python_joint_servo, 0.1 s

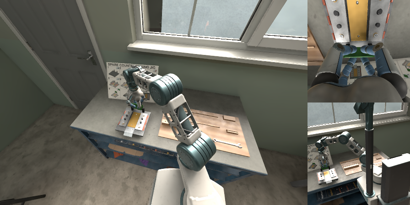R joints -21 -31 40 74 3 65 6, 515 429 101, 2 -1 -100, 73 68 1, 22, tips 0 -21 158, 21 0 157, 0 21 157, -22 0 157. Torso joints 577. Base. Camera 17 182 728, 65 16 -74, 24 -97 0
arm.servo_j([-0.371, -0.535, 0.698, 1.292, 0.048, 1.141, 0.113])
arm.gripper.move(0.022)
arm.move_thumb(0.000, -0.021, 0.158)
arm.move_index(0.021, 0.000, 0.157)
arm.move_middle(0.000, 0.021, 0.157)
arm.move_ring(-0.022, 0.000, 0.157)
torso.move(0.577)
base.move(0.000, 0.000, 0.000)

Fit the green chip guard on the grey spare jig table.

arm.gripper.move(0.023)
arm.move_middle(0.000, 0.022, 0.158)
arm.move_ring(-0.021, 0.000, 0.158)
